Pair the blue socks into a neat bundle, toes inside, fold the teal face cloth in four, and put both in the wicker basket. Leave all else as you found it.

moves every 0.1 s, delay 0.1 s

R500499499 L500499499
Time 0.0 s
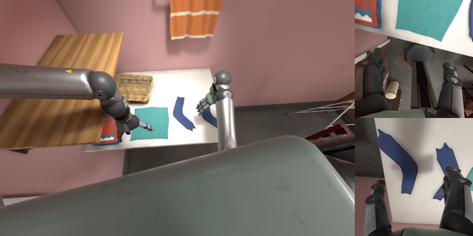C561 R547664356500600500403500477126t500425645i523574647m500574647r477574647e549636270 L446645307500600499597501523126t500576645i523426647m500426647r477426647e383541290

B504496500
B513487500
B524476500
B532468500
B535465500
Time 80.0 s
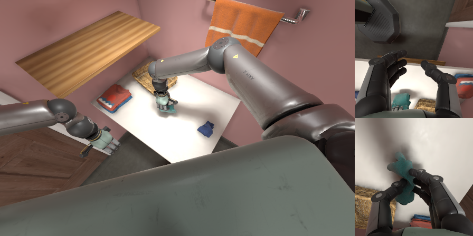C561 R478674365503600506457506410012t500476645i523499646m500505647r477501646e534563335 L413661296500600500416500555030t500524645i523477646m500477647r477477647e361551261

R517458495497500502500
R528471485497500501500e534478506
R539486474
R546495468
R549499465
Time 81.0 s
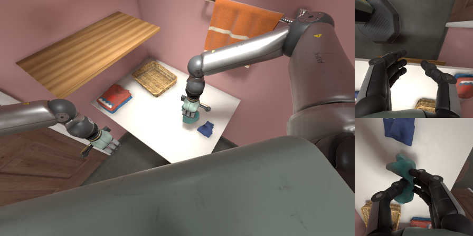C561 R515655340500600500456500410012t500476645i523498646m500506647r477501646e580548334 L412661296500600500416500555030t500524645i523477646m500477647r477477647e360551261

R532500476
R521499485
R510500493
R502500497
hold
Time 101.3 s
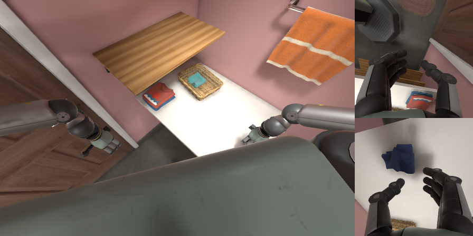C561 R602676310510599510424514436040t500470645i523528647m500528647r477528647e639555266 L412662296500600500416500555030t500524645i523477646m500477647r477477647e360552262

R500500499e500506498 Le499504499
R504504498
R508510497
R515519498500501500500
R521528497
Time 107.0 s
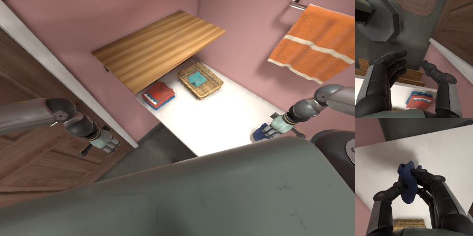C561 R622663316500600500424500436011t500481644i523501645m500510647r477501646e640550257 L412660296500600500416500555030t500524645i523477646m500477647r477477647e360550261

hold
B504503504
B513511515
B524521528
B533529538
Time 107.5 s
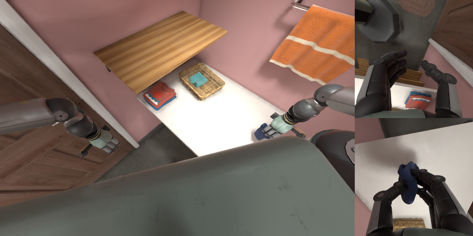C561 R622664317500600501424500436011t500481644i523501645m500510647r477501646e637550260 L412659297500600500416499555030t500524645i523477646m500477647r477477647e357551262

B539534545
B542537548
B539535545
B531528538
R505500494500501501500 B522520528
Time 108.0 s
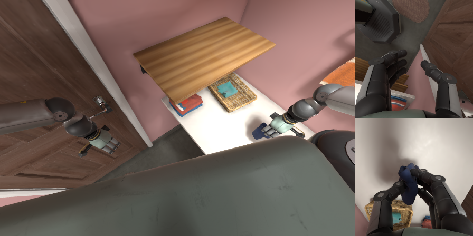C561 R622663316501600500424501435011t500481644i523501645m500510647r477501646e638550260 L412660296500600500416500555030t500524645i523477646m500477647r477477647e358550259

B511510514
hold
hold
R502501500
hold
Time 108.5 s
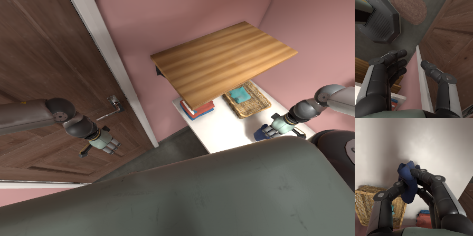C561 R623663316500600500423500436011t500481644i523501645m500510647r477501646e640550257 L412659296500600500416500555030t500524645i523477646m500477647r477477647e360550261

hold
hold
hold
hold
hold
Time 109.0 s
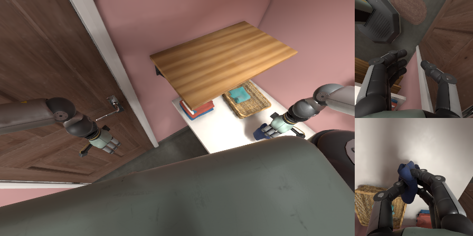C561 R622663316500600500423500436011t500481644i523501645m500510647r477501646e640550257 L412660296500600500416500555030t500524645i523477646m500477647r477477647e360550261

hold
hold
hold
hold
hold
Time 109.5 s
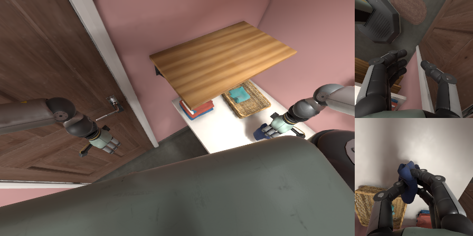C561 R622664316500600500423500436011t500481644i523501645m500510647r477501646e640550257 L412660296500600500416500555030t500524645i523477646m500477647r477477647e360550261

R501498507503500497500
R504498518507499493500
R507499533512498487500
R509499546517498482500
R510498553520498479500
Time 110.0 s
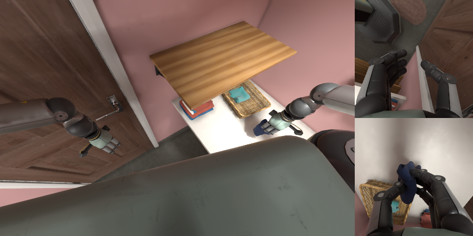C561 R624663325510599510425514436011t500481645i523501645m500510647r477501646e640551260 L412660296500600500416500555030t500524645i523477646m500477647r477477647e360550261

R512498554521498478500
R512498555520498478500
R512499555520498477500
R512499556520498478500
R512500556518498480500m500492497
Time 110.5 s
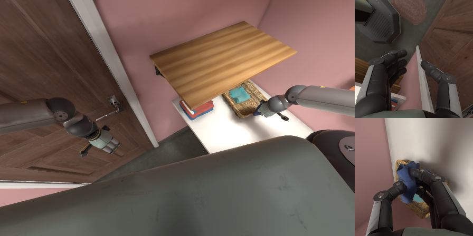C561 R632663356546577544443563448011t500481645i523500645m500510647r477500646e636556277 L412660296500600500416500555030t500524645i523477646m500477647r477477647e360550261

R511501555513499486500e479517542
R509503552507499492500
R507509543501499499500
R504520526495500505500
R501527511491500509500
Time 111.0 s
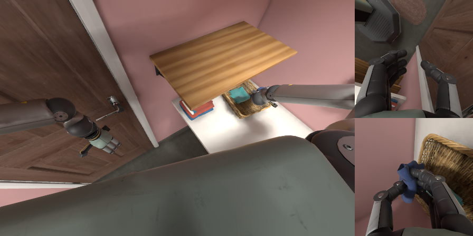C561 R638665384559558557459582460011t500481645i523500645m500509646r477500645e626564296 L412660296500600500416500555030t500524645i523477646m500477647r477477647e360551260

R496531499489500511500
R490530489489500511500
R485526485491500510500
R484522483493500508500
R484518484495500505500
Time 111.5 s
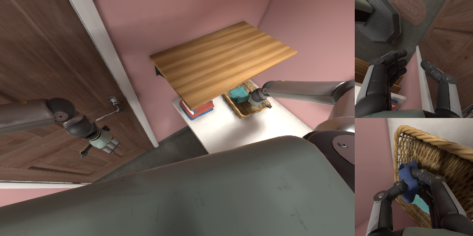C561 R634682384546577545445564447011t500481645i523500645m500510647r477500645e621569302 L412660296500600500416500555030t500524645i523477646m500477647r477477647e360550260

R488512487
R492506492499500501500
R496502496i500496499
hold
hold
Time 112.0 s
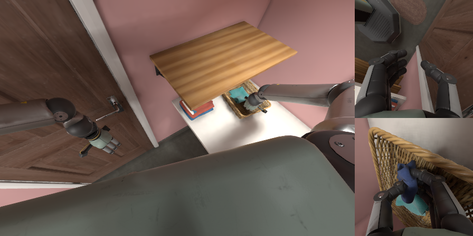C561 R629688379542581541442559444011t500481645i523500645m500510647r477500645e620571303 L412660296500600500416500555030t500524645i523477646m500477647r477477647e360550261

Rm500491497r500495498
Rt500512495
hold
R500498499
R500497499
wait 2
R500499499
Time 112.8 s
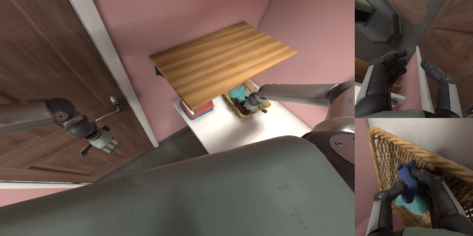C561 R629688379542581541442559444011t500481645i523500646m500510647r477500646e620571302 L412660296500600500416500555030t500524645i523477646m500477647r477477647e360550261

hold
Rt500510496i500499498m500493497r500498498
R499498498t500502499i500510501m500503499r500510501
Rt500493500i500518501m500514500r500517501
R498497498t500489501i500521501m500516500r500521501
R498496498t500489500i500518500m500516499r500518500
R498496497t500493500i500513500m500508499r500514500
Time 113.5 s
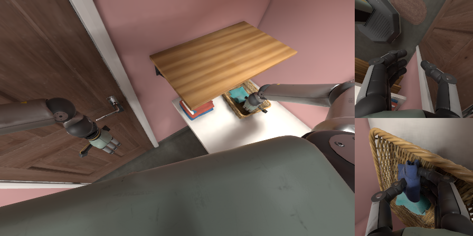C561 R629688379542581541442559444027t500476645i523515646m500521647r477515647e621571302 L412660296500600500416500555030t500524645i523477646m500477647r477477647e360551261

R497497497t500497500m500503500r500508500
R497497497
R498496498r500501500
R498496498
R497496497
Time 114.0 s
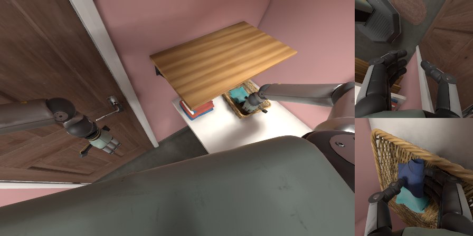C561 R628686378542581541442559444041t500470645i523528646m500529647r477528647e621570301 L412660296500600500416500555030t500524645i523477646m500477647r477477647e360550261

R497496497
R498496498
R498497498
R498494497
R497489496
